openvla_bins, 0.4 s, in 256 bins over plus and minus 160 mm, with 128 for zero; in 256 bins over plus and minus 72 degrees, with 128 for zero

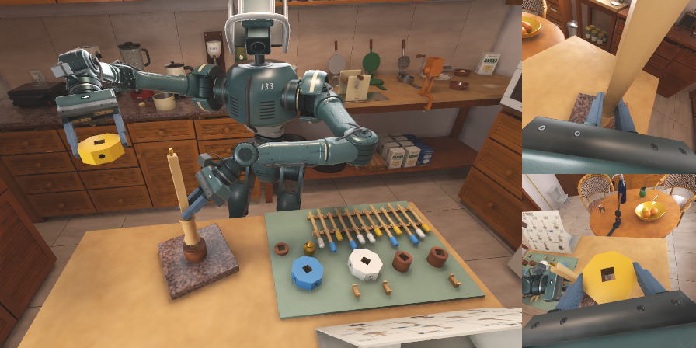R -342 -60 577, 37 90 -21, -89 28 -36, 80. L -191 93 687, -73 69 2, -46 -50 74, 20. Base. Camera 655, -3 -83 -56

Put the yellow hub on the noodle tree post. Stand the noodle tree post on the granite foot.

128 128 128 128 128 128 162 128 139 137 128 128 128 0 128 128 128
